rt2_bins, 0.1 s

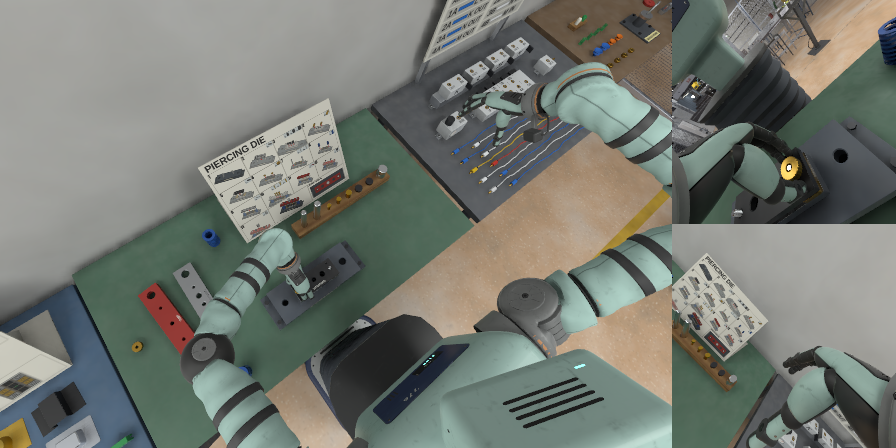R 377 -441 1303, 0 0 -100, 100 0 0, 81, tips 13 -10 103, 20 89 104, 5 90 105. L 380 53 931, 1 1 -100, 99 12 1, 33, tips 13 -16 105, 20 -62 106, 6 -62 105. Base. Camera 243 118 1844, 24 -28 -93, -61 -79 8

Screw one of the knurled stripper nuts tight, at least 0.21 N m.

0 128 128 128 128 128 128 0 128 128 128 128 128 128 128 128 128 128 128 128 128 128 168 149 128 128 128 128 128 128 128 128 128 128 128 128
